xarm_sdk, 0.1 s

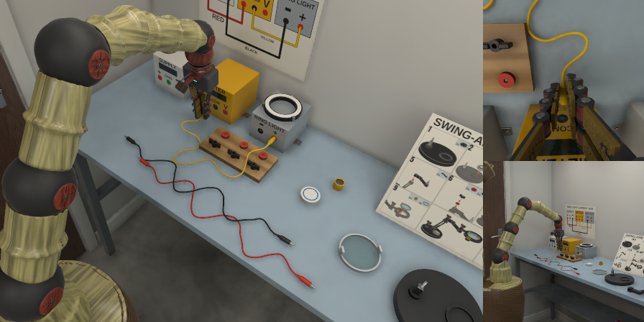R 700 61 61, 12 2 -99, 3 100 2, 10. Base. Camera -47 -455 843, 61 29 -74, 52 -85 9
arm.set_servo_cartesian([699.9, 60.6, 60.9, 178.9, 7.1, 178.3])
arm.set_gripper_position(64)
base.move(0.0, 0.0, 0.0)

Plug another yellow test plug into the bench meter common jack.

arm.set_servo_cartesian([706.4, 59.5, 59.2, 179.8, 3.9, 177.1])
arm.set_gripper_position(0)
base.move(0.1, 0.0, 0.0)
